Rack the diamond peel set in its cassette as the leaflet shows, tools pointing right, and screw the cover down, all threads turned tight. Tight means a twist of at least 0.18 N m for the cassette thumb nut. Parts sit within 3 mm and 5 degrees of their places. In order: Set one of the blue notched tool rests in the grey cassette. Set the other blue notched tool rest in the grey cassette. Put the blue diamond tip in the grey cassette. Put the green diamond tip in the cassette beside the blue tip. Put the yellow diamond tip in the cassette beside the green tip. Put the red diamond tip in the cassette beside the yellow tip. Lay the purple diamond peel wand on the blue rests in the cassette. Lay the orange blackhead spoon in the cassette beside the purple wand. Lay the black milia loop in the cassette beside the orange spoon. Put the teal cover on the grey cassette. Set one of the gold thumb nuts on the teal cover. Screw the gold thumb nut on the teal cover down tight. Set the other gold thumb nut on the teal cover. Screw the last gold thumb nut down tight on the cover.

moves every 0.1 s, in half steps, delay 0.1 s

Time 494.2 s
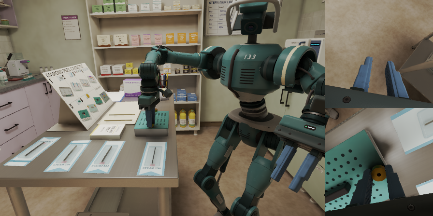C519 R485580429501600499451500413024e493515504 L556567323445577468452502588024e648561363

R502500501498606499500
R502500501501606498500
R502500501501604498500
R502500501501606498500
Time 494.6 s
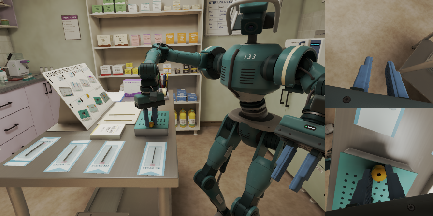C519 R485580429502600498404501472024e494513503 L556567323445577468452502588024e648561363

R502500501501606498500
R502500501500606500500
R502500501500606500500e505482497
R502500501501604498500
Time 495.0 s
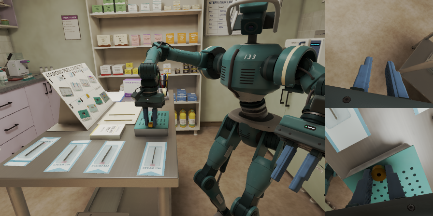C519 R485580429502600498412502548024e495510503 L556567323445577468452502588024e648561363

R502500501501606498500
R502500501501604498500
R502500501500606500500e508482496
R502500501500606500500
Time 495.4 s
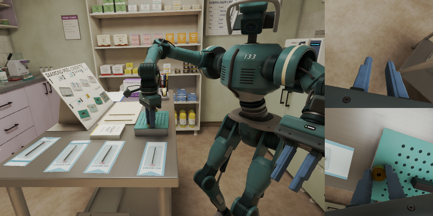C519 R485580429502600498471502596024e496507502 L556567323445577468452502588024e648561363

R502500501501606498500
R502500501501604498500
R502500501500606500500e511478493
R500500503500606500500
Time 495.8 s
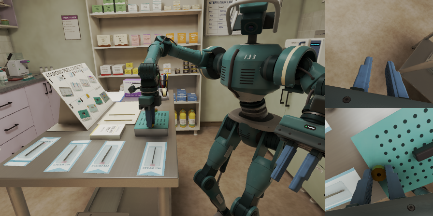C519 R485580429502600498548501588024e498503501 L556567323445577468452502588024e648561363

R500500503501606498500
R500500503501606498500
R500500503500598500500
R500500503500562500500
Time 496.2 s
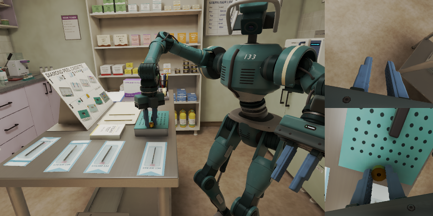C519 R486580429502600498595499531024e500499499 L556567323445577468452502587024e648561363

R500500503501522498500
hold
R500500503500500500500
hold
hold
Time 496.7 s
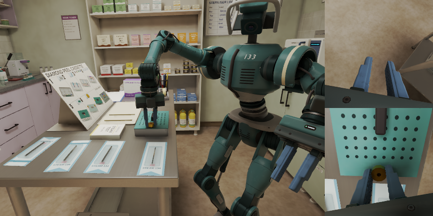C519 R486580429502600498598499521024e500499499 L556567323445577468452502588024e648561363

R500500503501482498510
R500500503500462500508
R500500503500432500500
R500500500500408500500
